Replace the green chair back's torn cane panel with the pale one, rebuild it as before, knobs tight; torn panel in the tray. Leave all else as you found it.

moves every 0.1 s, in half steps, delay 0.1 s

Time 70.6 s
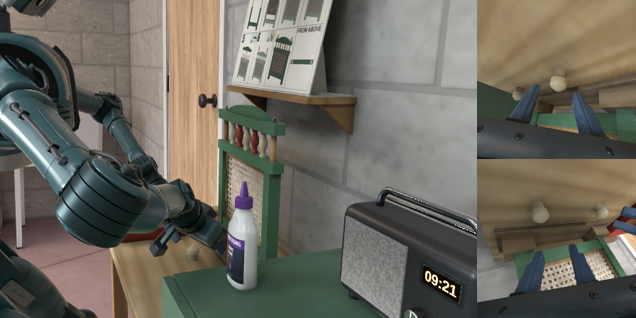C512 R486605481533570564421484559038e457545375 L467616526556574464555500584050e396541599

R496554487481492487511
R498548492490496494500
R498534496496500497500
R499518498
hold
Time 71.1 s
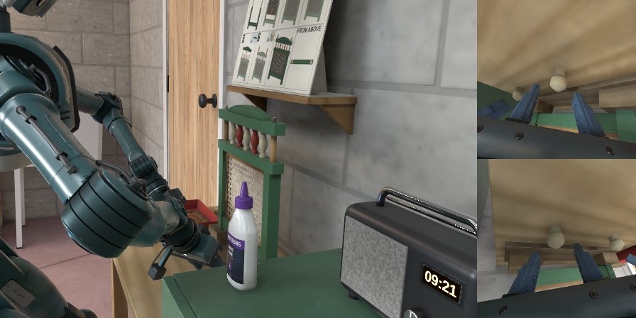C512 R485617478537574556416500555050e457550377 L467616526556574464555500584050e396541599

hold
hold
R506514508500500500496 L510514493500500500496
R511528519500500500492 L519528489500500500492
R513534523 L522536485
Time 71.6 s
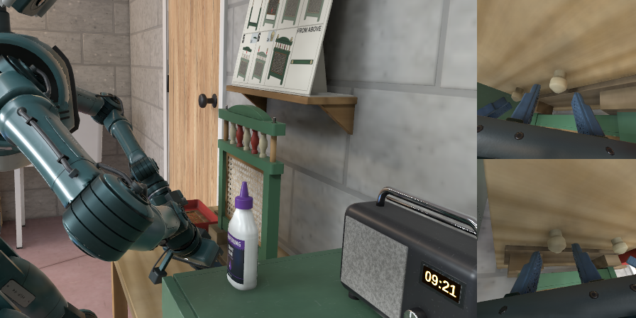C512 R485620480537574556416500555043e457551378 L468619525556574463555500584044e397542599

R515532522 L520534486
R512524516 L516526488
R507516510 L513516494
R503508505 L505508497
R501502502500500500503 L500502500500500500503
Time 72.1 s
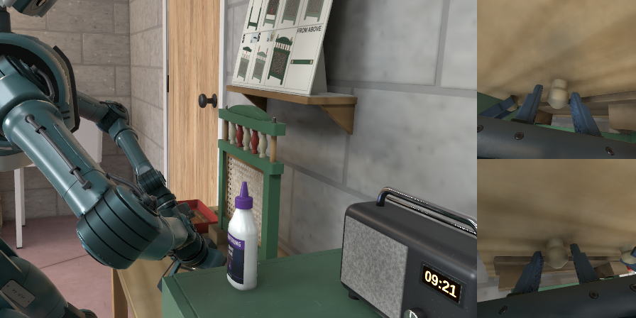C512 R488626484537574556416500555042e459557384 L473626523556575464555500584042e401547594

hold
R500500500500500500460 L500500500500500500460
R500500500500500500460 L500500500500500500460
R500500500500500500461 L500500500500500500460
L500500500500500500465
